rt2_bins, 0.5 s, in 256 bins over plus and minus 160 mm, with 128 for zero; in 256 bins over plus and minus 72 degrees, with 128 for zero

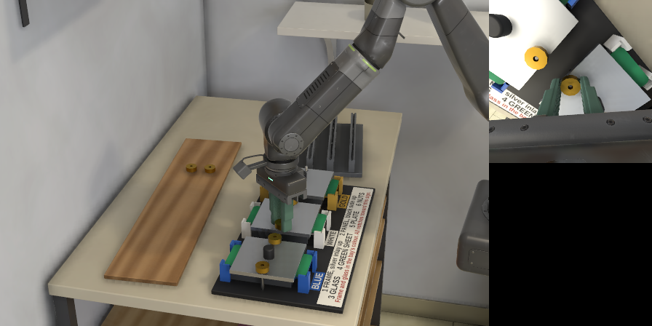R 513 205 67, 0 0 -100, 83 -56 0, 26. Base. Camera 17 1526 948, 35 -81 -47, -92 -39 -2

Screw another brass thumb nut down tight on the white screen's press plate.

0 128 128 128 128 128 114 160 128 128 128
